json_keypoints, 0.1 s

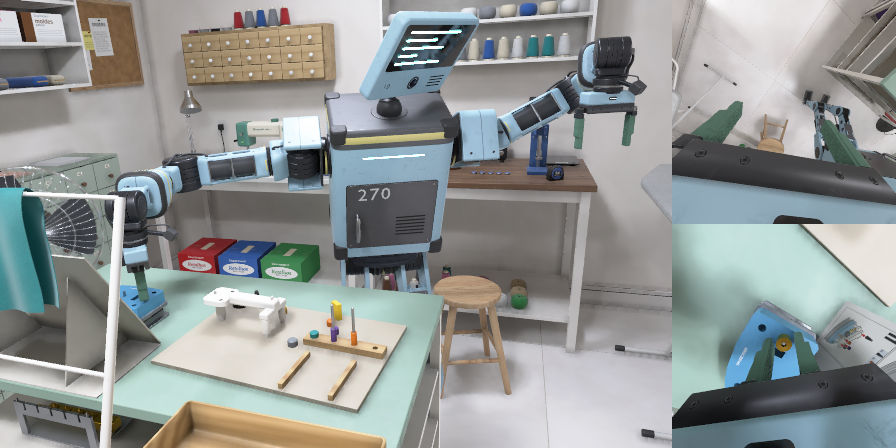R 403 -639 963, 0 1 -100, 94 33 0, 28. L 315 485 1226, 0 0 -100, 0 -100 0, 110. Base. Camera 1521 -241 1460, -95 5 -31, 7 100 -5
{"right": {"points": [402.9, -640.2, 1082.7, 380.3, -647.5, 962.5, 426.0, -631.3, 962.8]}, "left": {"points": [314.9, 484.8, 1345.6, 315.4, 419.7, 1225.6, 315.1, 549.7, 1225.6]}, "base": [0.0, 0.0, 0.000]}

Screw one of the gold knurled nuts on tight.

{"right": {"points": [402.2, -639.8, 1082.8, 387.2, -657.5, 962.6, 419.0, -620.9, 963.0]}, "left": {"points": [314.7, 484.7, 1345.7, 315.3, 419.8, 1225.7, 315.1, 549.8, 1225.7]}}
